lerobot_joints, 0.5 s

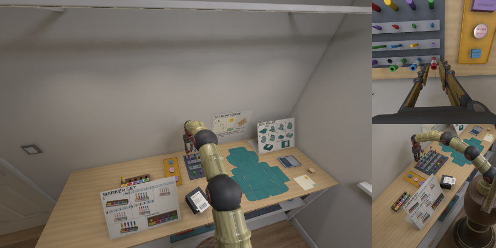R joints 11 58 15 50 0 57 -4, 808 -151 112, 0 0 -100, 12 99 0, 28. Torso joints 360. Base. Camera 64 159 1016, 75 -28 -60, -35 -94 0
{"j1.pos": 11.2, "j2.pos": 58.0, "j3.pos": 14.9, "j4.pos": 50.1, "j5.pos": 0.3, "j6.pos": 56.5, "j7.pos": -4.2, "grip.pos": 22, "t1.pos": 359.8, "forward.pos": 0.0, "left.pos": 0.0, "turn_left.pos": 0.0}

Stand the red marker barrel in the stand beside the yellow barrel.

{"j1.pos": 11.1, "j2.pos": 58.8, "j3.pos": 15.1, "j4.pos": 49.9, "j5.pos": 0.3, "j6.pos": 55.7, "j7.pos": -4.2, "grip.pos": 0, "t1.pos": 359.8, "forward.pos": 0.0, "left.pos": 0.0, "turn_left.pos": 0.0}
